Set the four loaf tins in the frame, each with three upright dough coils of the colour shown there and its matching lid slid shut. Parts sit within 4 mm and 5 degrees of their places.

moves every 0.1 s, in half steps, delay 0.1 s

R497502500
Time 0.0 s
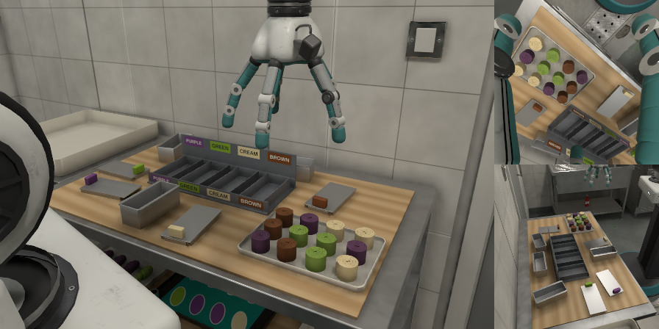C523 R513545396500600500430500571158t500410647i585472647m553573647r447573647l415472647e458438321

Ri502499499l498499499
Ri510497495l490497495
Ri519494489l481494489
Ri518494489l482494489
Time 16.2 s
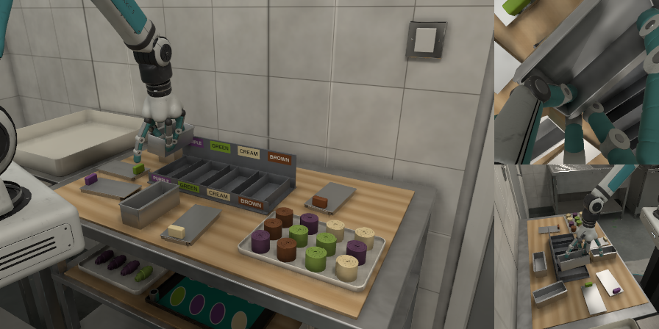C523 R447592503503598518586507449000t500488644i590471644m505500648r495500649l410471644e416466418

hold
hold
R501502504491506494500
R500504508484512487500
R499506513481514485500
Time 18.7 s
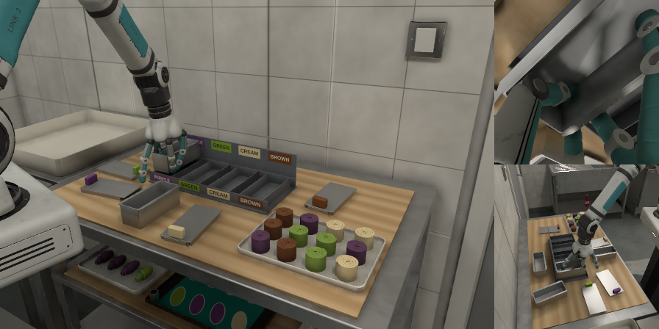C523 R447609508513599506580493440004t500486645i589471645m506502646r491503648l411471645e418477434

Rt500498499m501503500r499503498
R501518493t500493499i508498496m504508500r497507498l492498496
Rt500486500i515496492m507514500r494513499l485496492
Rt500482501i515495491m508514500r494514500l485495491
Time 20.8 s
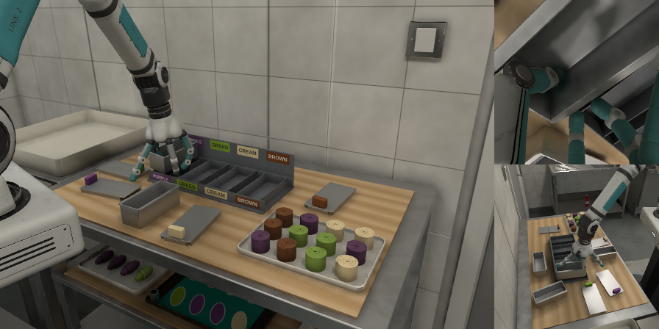C523 R448609507514599505580492440039t500466648i615464628m515519646r486519646l387463629e418476434

R499486501493500499500t500496502i502498496
R494478509494496506500t500498501i501499499
R492478511494494511500t500504498i501499499
R490482513496494516500t500507497i500500499
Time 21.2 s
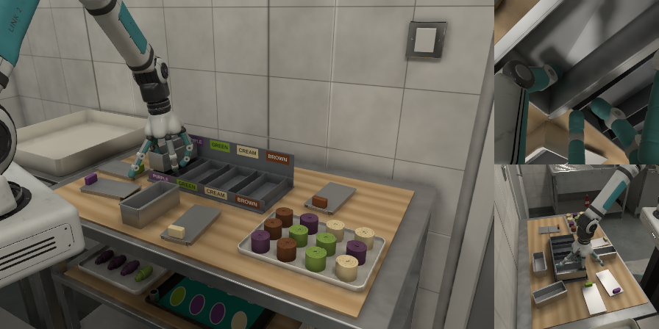C523 R446606508511599502581492442041t500463649i614463628m515519646r486519646l387463629e418476433

R492490511496494516500t500507498i499500501
R496496510497494514500t500506499
R500500506499496510500
Rt500503499
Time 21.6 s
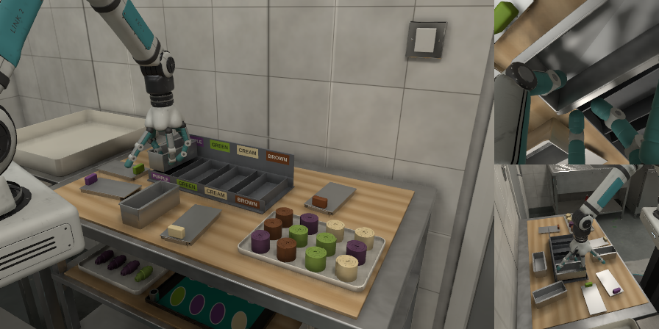C523 R444603511501600500584499445035t500471647i614463628m515519646r486519646l387463629e419477434

R501502499t500503500
Rt500503500
R503502500
hold
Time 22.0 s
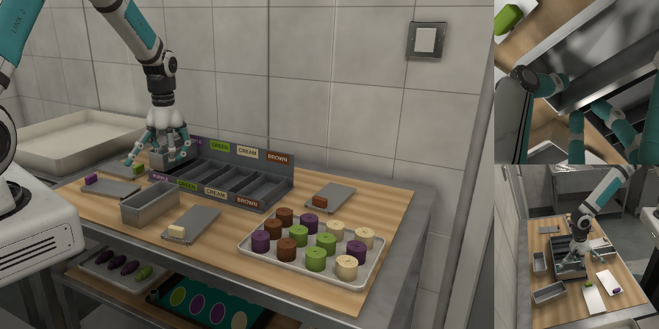C523 R444603511500600500584500446033t500475647i613463629m515519646r486519646l387463629e419477434

hold
R504504499
hold
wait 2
R500500503t500503500m498498500r502498500
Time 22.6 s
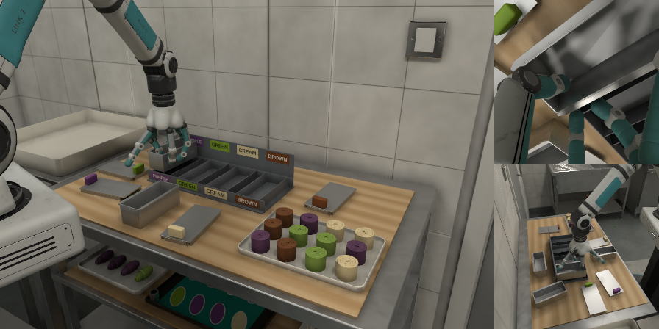C523 R444604510500600500584500446033t500475647i613463629m515519646r486519646l387463629e419477435

R497498506500502500500t500505500m497496500r503496500
Rt500505500
Rt500505500m497496500r503496500
Rt500505500m497496500r503496500
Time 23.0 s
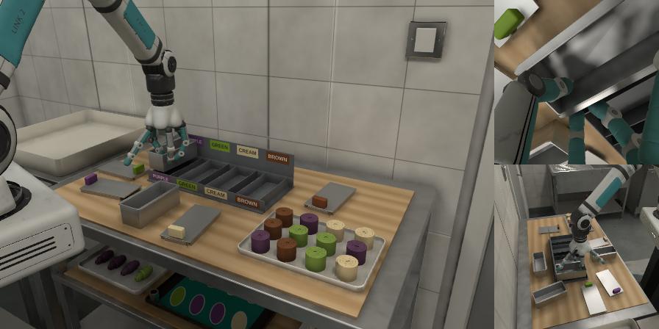C523 R444603511500600500583500445021t500482647i613463629m511515647r489515647l387463629e419477435

Rt500505500m497496500r503496500
Rt500505500m497496500r503496500
Rt500505500m497496500r503496500
Rt500505500m497496500r503496500
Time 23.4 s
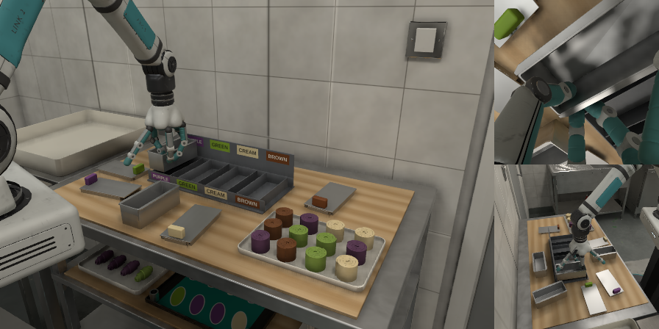C523 R444603511500600500583500445011t500487647i613463629m508511647r492511647l387463629e419477435

Rt500505500m496495500r503495500
Rt500499500m496495500r503495500
Rm495494501r505494501
Rt500506497i499500501m494493499r506493499
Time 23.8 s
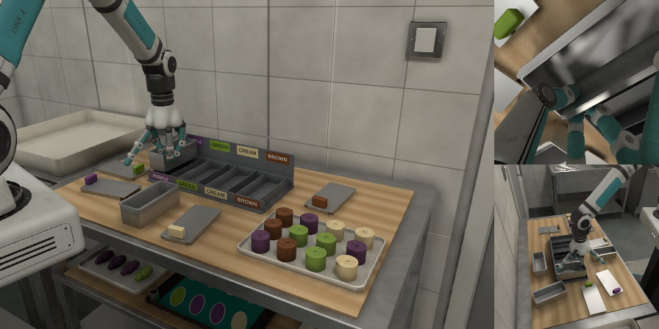C523 R444603511500600500583500445005t500488647i613463629m506507649r493507649l387463629e419477435

Rt500518490i497501503m490489489r510489489l504501504
Rt500526483i494502505m485482481r515483481l506502505
Rt500527480i493503506m484481478r516481478l506502505
Rm484479480r516479480l506502505
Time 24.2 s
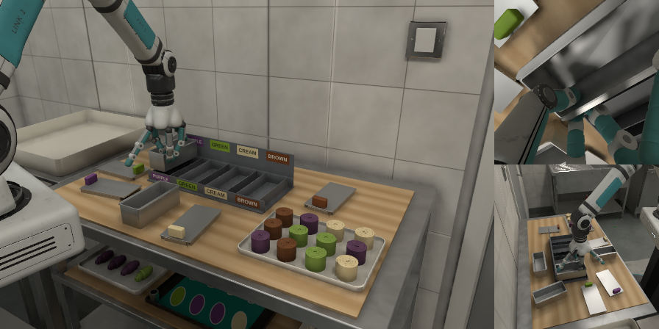C523 R444603511500600500583500445000t500494645i609465632m505507647r494507647l393465634e419477435

Rt500524482i494502505l506502505
Ri494502505l506502505
Ri494502504l506502504
R501500499i494502504
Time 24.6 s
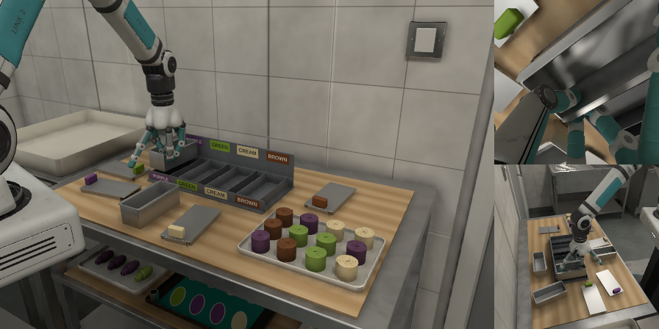C523 R444603511500600500583500445000t500494645i602467638m505507647r494507647l399467639e419477435

R500498500i495501503l503501502
Ri494502504l504502503
hold
Ri496501502r516479481l502501501
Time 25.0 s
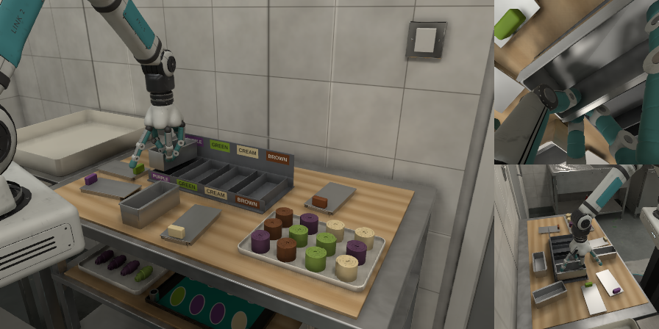C523 R443603511500600500583500445000t500494645i595469643m505507647r494507647l404469642e419477435

hold
R504496499
R503490497i498501501l502500501
R504478490503500500500
R508468483510500498500
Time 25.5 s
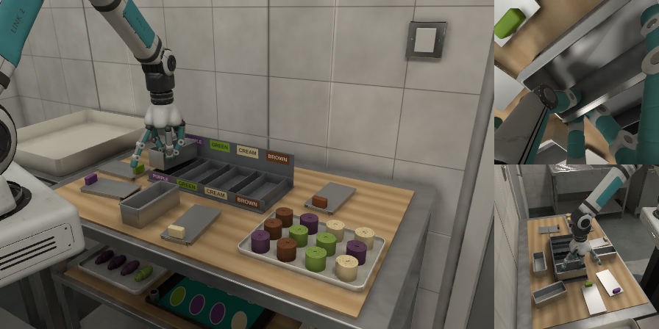C523 R443602511500600500583500445000t500494645i592470644m505507647r494507647l405469643e418476433

R514460477516500498500
R515458473518500498500
R512466476518500496500
R510478482517500497500
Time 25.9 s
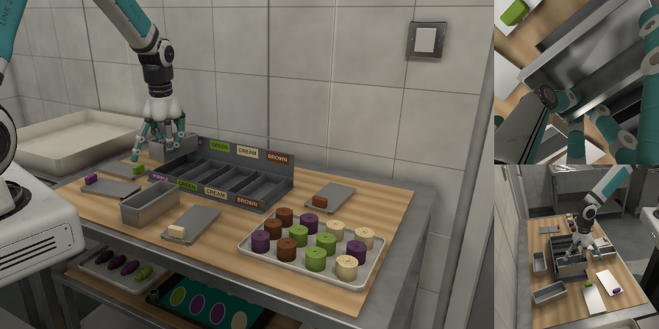C523 R445593506502599511583505445000t500494645i591471644m505507647r494507647l407469644e416468422

R507488487513500498500
hold
hold
hold
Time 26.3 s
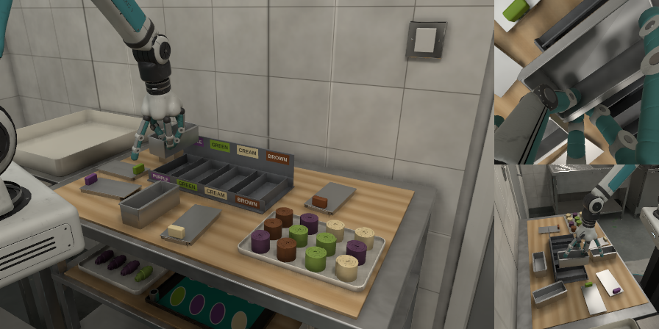C523 R446591504503598518584507445000t500494645i591471644m505507647r494507647l407469644e416466418

hold
R503502506492500500500
R503504511484500502500
R503506514482500502500i498500500
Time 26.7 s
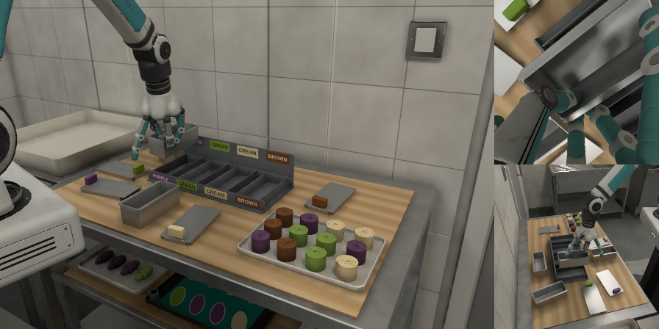C523 R446591505503599512584504445000t500494645i591471644m505507647r494507647l407469644e416468421

R504506513483500500500
R504510507489500500500
R503518503
R504532504
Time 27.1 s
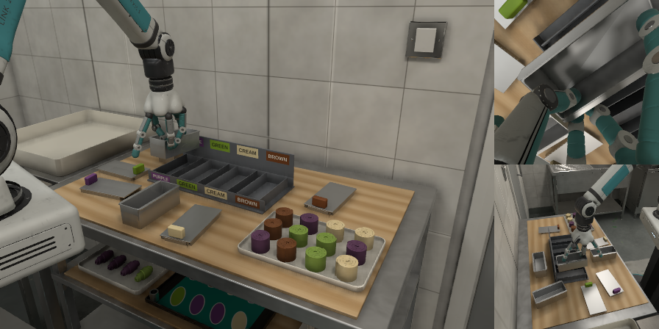C523 R446593507503600503583499445000t500494645i589471645m505507647r494507647l407469644e417471427

R507546507
R507542507
R507532504i500500501m484479481r516480482
R506522503501500501500
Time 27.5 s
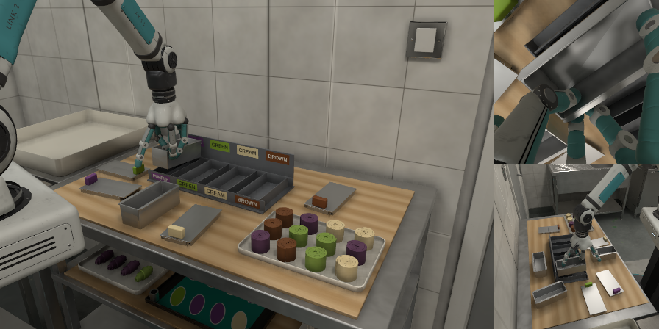C523 R447601508503600503583499445000t500494645i589471645m505507647r494507647l407469644e419475431

R506518503
R504522501
R503528500501500499500
R503526500
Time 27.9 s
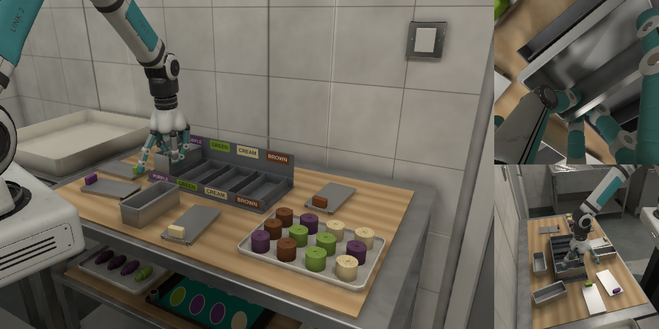C523 R447607508503600503584500445000t500494645i589471645m505507647r495507647l407469644e420477434

R501520499
R501516499
R503512500t500519487m487484486r513484487
Rt500507496m495494496r504495496
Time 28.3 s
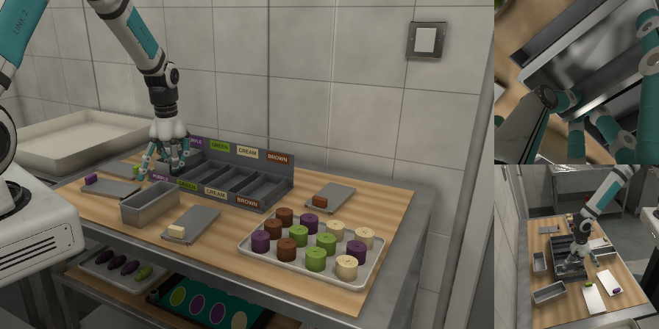C523 R447610508503600504584499445000t500494645i589471645m505507647r495507647l407469644e421478435

R503504500t500499500m500501500r500501500
hold
R504504499t500500499m500501499r500501500
Rt500500499m500501500r499501500
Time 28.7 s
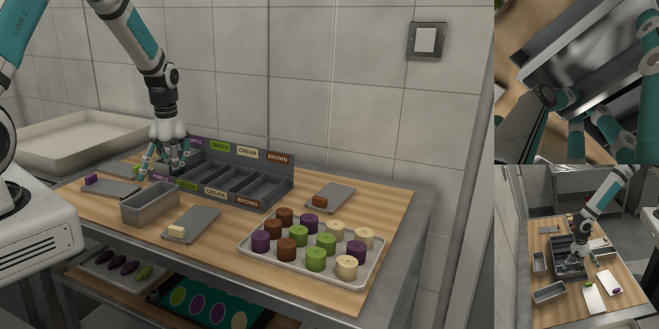C523 R447610508503600504584500445003t500491646i589471645m507508648r494507647l407469644e421478435

Rt500499499m501503500r498503500
Rt500494499i508498496m503506499r496508500l494498496
Rt500488499i513496492m505509499r493511500l489497493
Rt500487501i513496492m506510500r491514500l485495489
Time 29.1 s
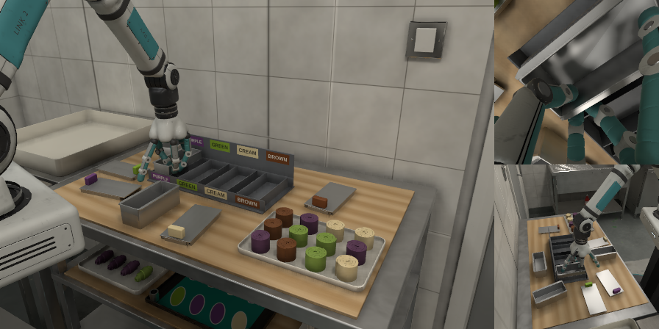C523 R447610508503600504584500445015t500485645i596469642m509512646r490513646l402468641e421478435

Ri512496492m505508500r494508500
R503500500i511496491m503504500r498503500l491497493
R503498500t500498500i508497493m502502500
R503482500t500499500i506498495l497499497
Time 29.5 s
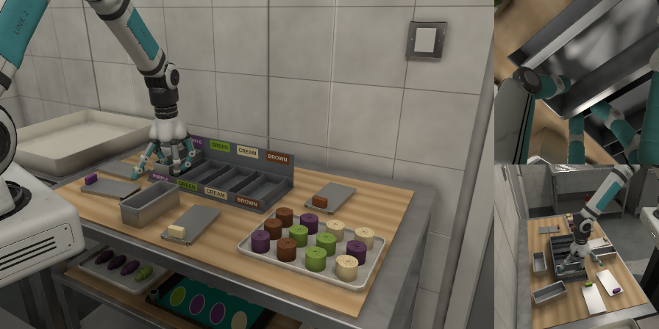C523 R447610508503600504584500445033t500476646i609464632m514519646r485520646l389464631e421478435

R503464500
R503444500499498501500l497499497
R504432501500494500500
R514434506500482500500
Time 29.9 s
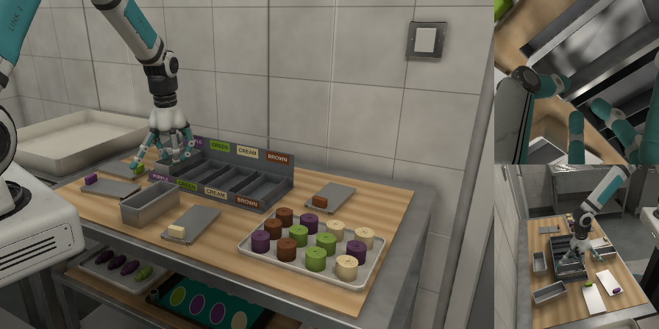C523 R447599508503600504585500447033t500475646i613463629m515520646r485520646l389464631e419474430

R526442514501468499500
R547454526500454497500
R567466537500446497500
R580480544501442496500
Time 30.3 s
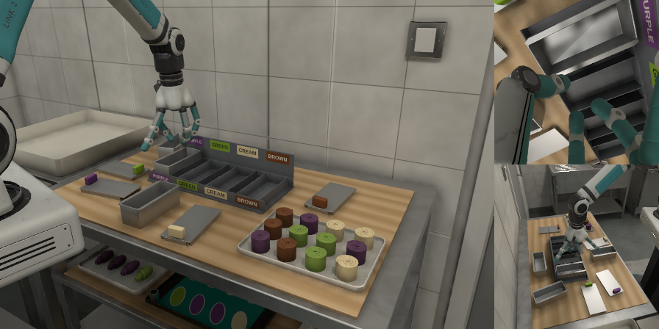C523 R456588513503600505597498475033t500475646i613463629m515520646r485520646l388464630e421474429

R585490547500440494500
R585498547500440494500
R587502549501440493500
R585502547501440493500
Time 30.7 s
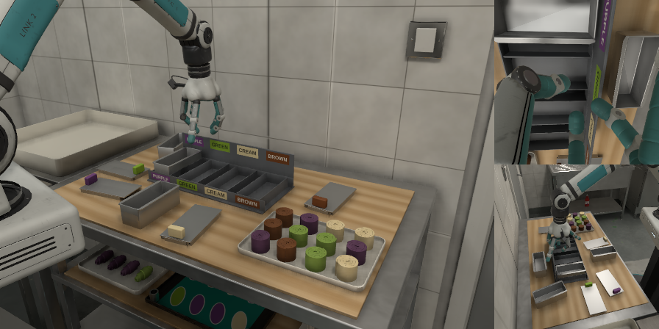C523 R474587524505600507598494520033t500475646i613463629m515520646r485520646l388464630e430483436

R585502547501440493500
R585504547501440493500
R584508549501442493500
R581514546501442493500
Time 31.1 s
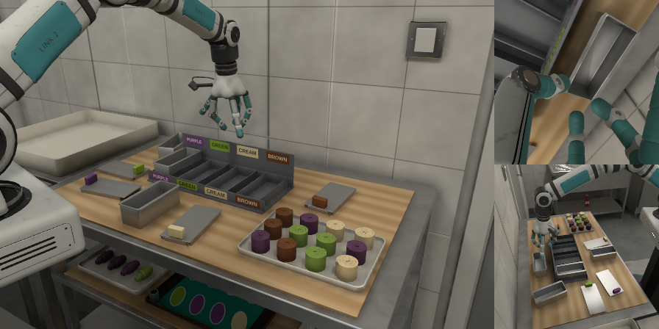C523 R492587534506599509580490559034t500475646i613463629m515520646r485520646l388464630e439497444

R575520543501444493500
R558530532501454493500
R537536519501464493500
R518524510501480496500
